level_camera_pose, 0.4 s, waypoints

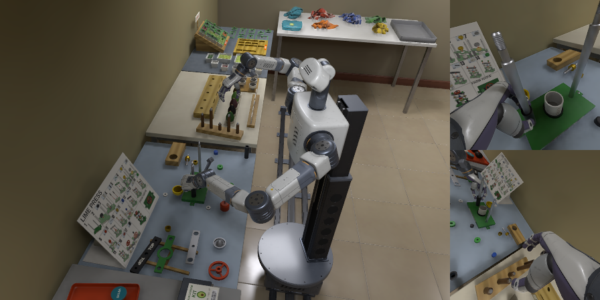R 46 986 1726, 0 100 0, -94 0 -35, 69, tips 15 5 124, 23 88 125, 7 89 125, -10 40 66, -21 39 59. L -137 1238 1291, 10 91 40, 95 3 -32, 23, tips 14 -24 124, 23 -62 125, 5 -62 125, -10 -43 56, -23 -42 50. Base. Camera 2088, 1 62 79, 100 -2 0
R512746682500600500406500465069t500500500i500500500m500500500r500500500l500500500 L466809573510591540595503468023t500500500i500500500m500500500r500500500l500500500 B500500500

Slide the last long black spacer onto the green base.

R512746681500600500406500465069 L465804570510591541595504468052t500512500i500481500m501481500r500503508l501502507
